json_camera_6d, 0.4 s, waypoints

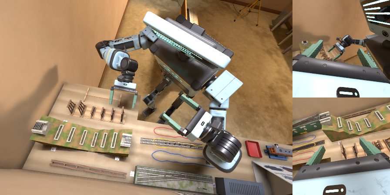R -129 35 738, -20 97 11, -98 -19 -6, 110. L 107 35 511, -74 -61 28, 66 -56 50, 110. Base. Camera 837, 15 -47 -87
{"right": {"position": [-0.129, 0.035, 0.738], "rotation": [0.038, 0.116, -0.993, -0.980, -0.191, -0.060], "gripper": 0.110}, "left": {"position": [0.107, 0.035, 0.511], "rotation": [0.153, -0.556, -0.817, 0.657, -0.560, 0.505], "gripper": 0.110}, "base": [0.000, 0.000, 0.000]}

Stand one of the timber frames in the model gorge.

{"right": {"position": [-0.128, 0.037, 0.740], "rotation": [0.040, 0.119, -0.992, -0.979, -0.193, -0.063], "gripper": 0.110}, "left": {"position": [0.107, 0.035, 0.511], "rotation": [0.153, -0.556, -0.817, 0.657, -0.560, 0.505], "gripper": 0.110}, "base": [0.000, 0.000, 0.000]}
